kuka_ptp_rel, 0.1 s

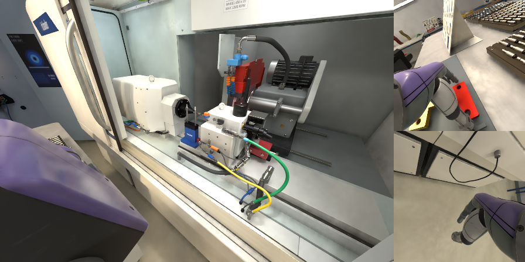R joints -26 11 12 86 -5 -51 33, 59 -372 640, -48 4 -88, 68 -62 -39, 13, tips 14 27 125, 15 67 125, 6 43 74, -10 40 66. L joints 25 52 98 43 -62 -78 90, -76 799 948, -2 21 -98, 100 0 -2, 66, tips 15 9 123, 15 -99 126, 7 -44 74, -10 -40 66. Torso joints 538. Base. Head 37 31. Camera 76 54 1456, 68 52 -52, 60 -80 0

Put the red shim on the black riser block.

R: PTP_REL {A1 -0.01, A2 -0.05, A3 -0.01, A4 0.08, A5 -0.09, A6 -0.06, A7 0.03}
R: GRIP(12.8)
L: PTP_REL {A1 -0.39, A2 0.23, A3 0.30, A4 -0.89, A5 0.01, A6 0.41, A7 0.48}
